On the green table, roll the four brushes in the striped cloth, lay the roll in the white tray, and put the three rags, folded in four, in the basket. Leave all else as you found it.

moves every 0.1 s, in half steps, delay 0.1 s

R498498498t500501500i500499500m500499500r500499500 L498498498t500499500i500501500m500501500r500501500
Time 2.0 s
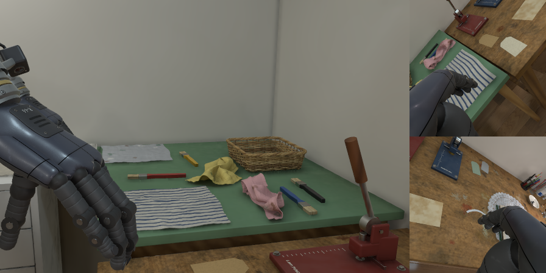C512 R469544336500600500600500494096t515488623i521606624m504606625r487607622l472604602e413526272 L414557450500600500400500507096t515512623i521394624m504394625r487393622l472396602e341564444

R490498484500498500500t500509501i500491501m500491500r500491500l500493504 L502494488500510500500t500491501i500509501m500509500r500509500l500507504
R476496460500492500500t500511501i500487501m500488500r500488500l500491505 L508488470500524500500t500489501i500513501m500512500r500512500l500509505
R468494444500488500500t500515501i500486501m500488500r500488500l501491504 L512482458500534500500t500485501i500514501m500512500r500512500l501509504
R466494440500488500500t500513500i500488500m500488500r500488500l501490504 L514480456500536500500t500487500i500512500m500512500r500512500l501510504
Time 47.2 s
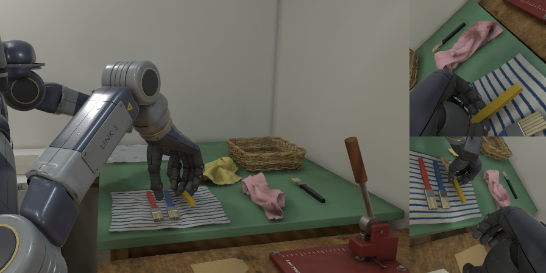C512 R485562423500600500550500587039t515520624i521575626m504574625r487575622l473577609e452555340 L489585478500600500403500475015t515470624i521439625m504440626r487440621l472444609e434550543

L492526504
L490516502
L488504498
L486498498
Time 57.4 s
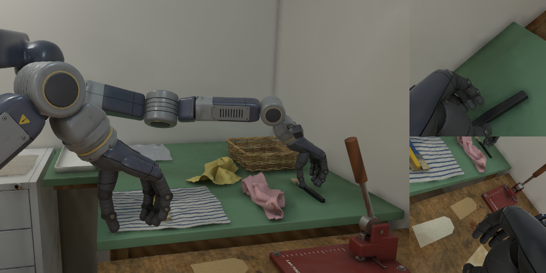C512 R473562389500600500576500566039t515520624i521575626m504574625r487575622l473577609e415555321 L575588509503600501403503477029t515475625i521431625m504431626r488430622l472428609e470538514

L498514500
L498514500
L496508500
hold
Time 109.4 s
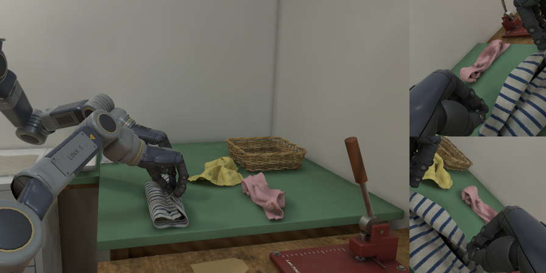C512 R483576460528594520576466555000t515542625i522551626m503547625r488546622l472549609e436560360 L473576500534594497407534510000t515454623i523448626m504453624r487449622l473447609e367558546

L498498496500500508500t500515501i500489501m498483503r500491500l499490501
L498498496500500508500t500524501i500481501m498480502r500480501l499485501
L498498498502500508500t500521501i500479500m500485500r500485500l500483500
L498498498502500508500m501488499
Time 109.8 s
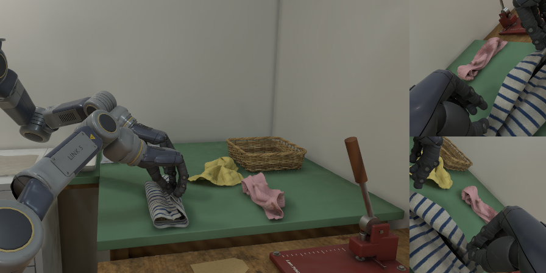C512 R483576460528594520576466555000t515542625i522551626m503547625r488546622l472549609e436560360 L472576499529596497405530510020t515471624i522437628m502436626r487435622l472435610e369557547

L498498496502500510500t500505500r500495499l501493499
L500498496502500510500i499498499m501496500
L500498498500500508500
L498498498500500508500
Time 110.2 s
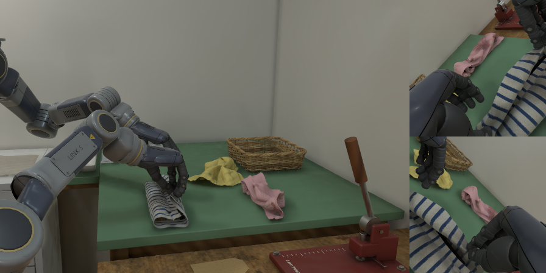C512 R483576460528594520576466555000t515542625i522551626m503547625r488546622l472549609e436560360 L472576499522597498403522510038t515480624i522427626m503427625r487428621l473426609e374554548

L498498496502500510500t500499501i499501500m501501500
L498498496502500510500
L498500498502500508500i500501500
L496506496500500508500
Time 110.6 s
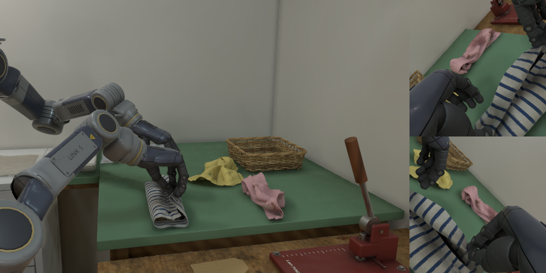C512 R483576460528594520576466555000t515542625i522551626m503547625r488546622l472549609e436560360 L472576499515599498402516510036t515479625i521428626m504428625r487428621l473425609e378551549

L496514496500500508500
L496518496502500508500
L496518498502500508500
L496518498502500506500
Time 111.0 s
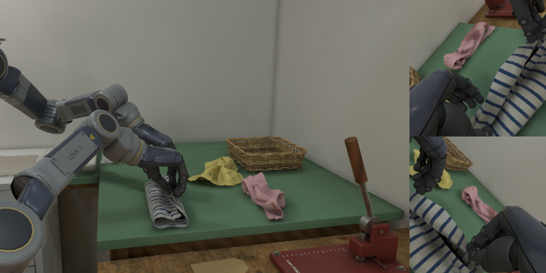C512 R483576460528594520576466555000t515542625i522551626m503547625r488546622l472549609e436560360 L471580498509600499401509510036t515479625i521428626m504428625r487428621l473425609e380551549

L496518496500500506500
L498512496500500506500
L498504498
Le502494504
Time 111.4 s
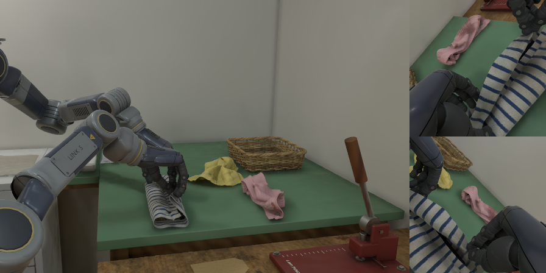C512 R483576460528594520576466555000t515542625i522551626m503547625r488546622l472549609e436560360 L471583498505600499401505510036t515479625i521428626m504428625r487428621l473425609e382551548

Lt500496500i500504500m500503500r500502500l500503500
Lt500494500i500506500m500505500r500505500l500505500
Lt500494500i500506500m500505500l500505500
Lt500494500i500506500m500505500r500505500l500505500
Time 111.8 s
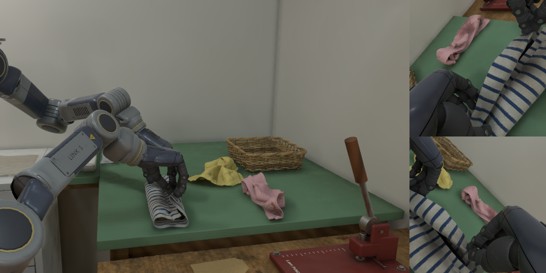C512 R483576460528594520576466555000t515542625i522551626m503547625r488546622l472549609e436560360 L471583498505600499401505510026t515474625i521433626m504432625r487432621l472430609e382550549

Lt500495500i500506500m500505500r500505500l500505500
Lt500495500i500506500m500505500r500505500l500505500
Lt500495500i500507500m500505500r500505500l500505500
Lt500495500i500507500m500505500r500505500l500505500
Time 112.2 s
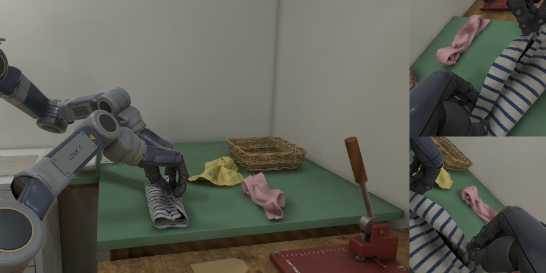C512 R483576460528594520576466555000t515542625i522551626m503547625r488546622l472549609e436560360 L471583498505600499401505510015t515469625i521439626m504437625r487437621l472435609e382550549

Lt500495500i500507500m500505500r500505500l500505500
Lt500494500i500507500m500505500r500505500l500505500
Lt500494500i500507499m500505500r500505500l500505500
Lt500494499i500507498m500505499r500505500l500505500
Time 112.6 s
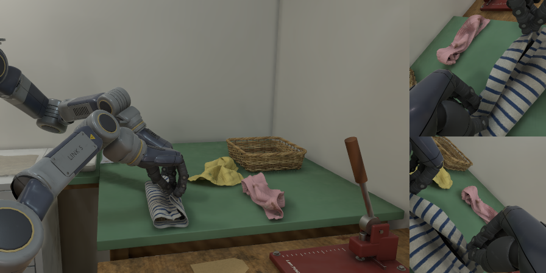C512 R483576460528594520576466555000t515542625i522551626m503547625r488546622l472549609e436560360 L471583498505600499401505510002t515463625i521447626m504444626r487443622l472441609e382550549

Lt500493499m500506499r500505500l500505500
Lt500492499m500505500r500505500l500505500
Lt500497499i499502499m500504500r500505500l500505500
Lm500505500r500505500l501504500
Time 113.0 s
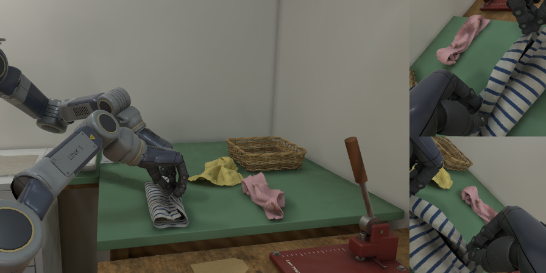C512 R483576460528594520576466555000t515542625i522551626m503547625r488546622l472549609e436560360 L471583498505600499401505510000t515460626i522448626m504449626r487449622l472447609e382550549

Lt501485495i498509497m500503498
Lt504470487i498516493m500506496
Lt506458477i498523489m501509494l500501500
Lm501510494
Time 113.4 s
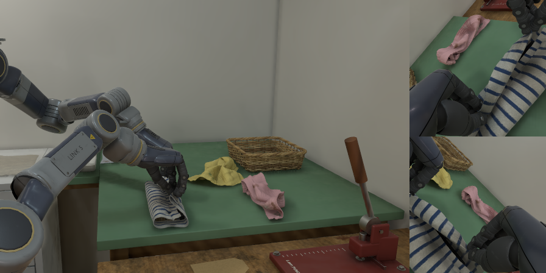C512 R483576460528594520576466555000t515542625i522551626m503547625r488546622l472549609e436560360 L471583498505600499401505510000t514458625i521448626m504451625r487453622l473451609e382550549

Li497524488
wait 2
Lt506461478
R496500498 L498496500500500498500
R492502496 L494492500500500492500i496525488
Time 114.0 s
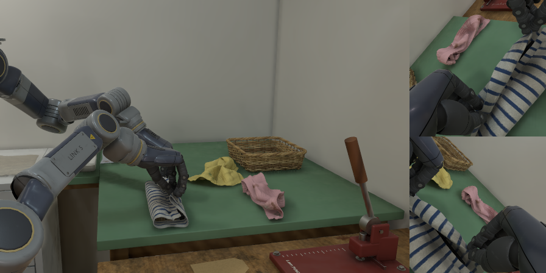C512 R483576460528594520576466555000t515542625i522551626m503547625r488546622l472549609e436560360 L471583498505600499401505510000t515457625i522448626m502452624r487453622l472451609e382550549

R486504494 L488488498500500490500
R484506494 L486486498498500488500
R482506496 L486490500498500488500
R482506496 L484496498498500490500t505461478
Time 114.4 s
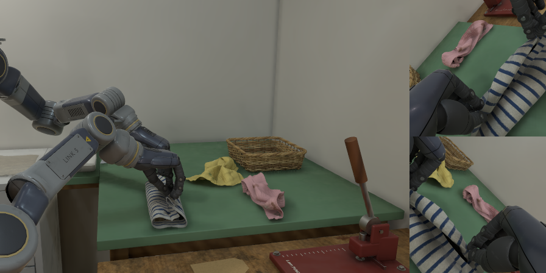C512 R481578459528594520576466555000t515542625i522551626m503547625r488546622l472549609e434562359 L469580498513599499401513510000t515457625i522448626m502452624r487453622l472451609e376553549

R484506494 L482502496500500492500
R484506494 L480504496500500494500
R482506494 L478504496498500494500
R484506494 L478502496498500492500
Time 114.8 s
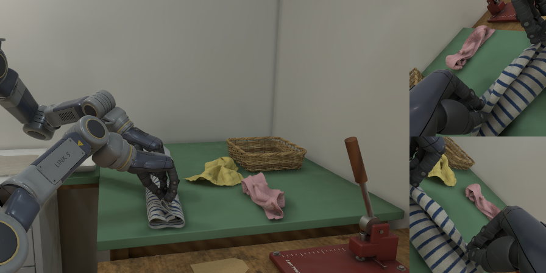C512 R478579459528594520576466555000t515542625i522551626m503547625r488546622l472549609e431563359 L466581497518598498402518510000t515457625i522448626m502452624r487453622l472451609e371556548

R484510494 L478504496500500492500
R482512494 L478510496500500492500
R480512494 L478512494500500492500
R480514494e484506490 L478512494498500490500
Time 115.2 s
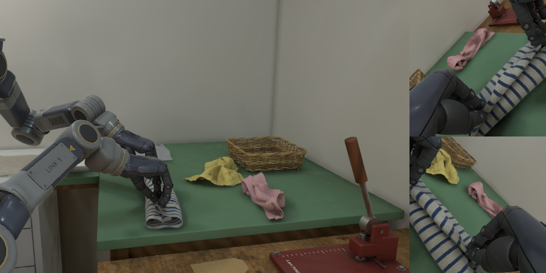C512 R474581457528594520576466555000t515542625i522551626m503547625r488546622l472549609e428565358 L462582496524597498403524510000t515457625i522448626m502452624r487453622l472451609e363560545

R480514494e484504490 L478514494498500490500
R482516494e484506492 L480516496500500492500
R484516496 L484516496500500494500
R486516496 L484518496500500494500
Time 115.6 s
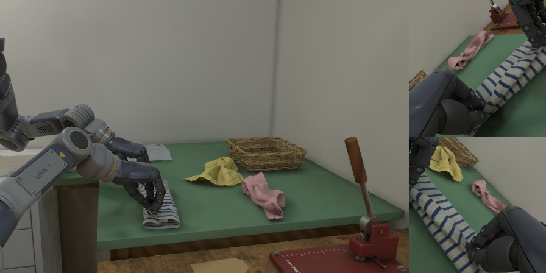C512 R470585456528594520576465555000t515542625i522551626m503547625r488546622l472549609e423567356 L457586495531595497406531510000t515457625i522448626m502452624r487453622l472451609e351563541

R488516496 L486514498498500494500
R492514496 L492508498
hold
hold
